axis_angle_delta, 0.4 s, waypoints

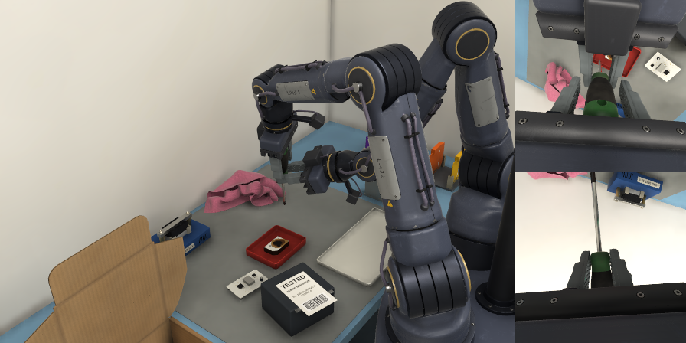R 476 -26 237, 93 8 -35, -17 95 -25, 25. L 475 -19 266, 9 -24 -97, -17 95 -26, 52. Base. Camera -133 952 939, 49 -70 -52, -83 -55 -5

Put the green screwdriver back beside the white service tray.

right position: -0.7 -0.5 -0.5; rotation: 0.58 0.47 -0.66 4.4; gripper: 0.0
left position: -0.9 2.4 5.8; rotation: 0.15 -0.99 0.06 0.1
